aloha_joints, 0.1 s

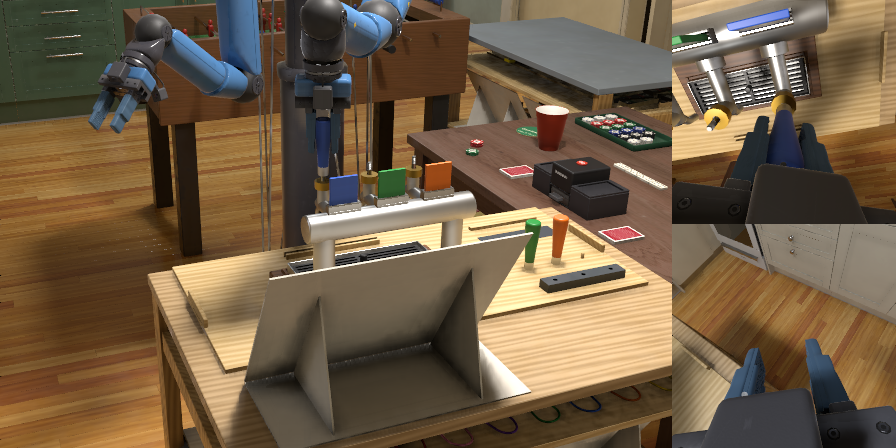R joints 44 -12 139 7 -78 -7, 391 -478 292, 63 -44 -64, -58 -82 0, 42. L joints -29 56 53 0 -110 18, 635 -89 312, 0 0 -100, -18 -98 0, 29. Torso joints 789. Base. Camera 2126 -322 838, -90 15 -41, 17 99 1
[-0.503, 0.983, 0.932, 0.000, -1.917, 0.322, 0.31, 0.765, -0.205, 2.432, 0.120, -1.357, -0.119, 0.44, 0.789, 0.000, 0.000, 0.000]

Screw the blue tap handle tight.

[-0.503, 0.984, 0.930, -0.001, -1.915, -0.115, 0.23, 0.765, -0.204, 2.431, 0.120, -1.357, -0.120, 0.44, 0.789, 0.000, 0.000, 0.000]
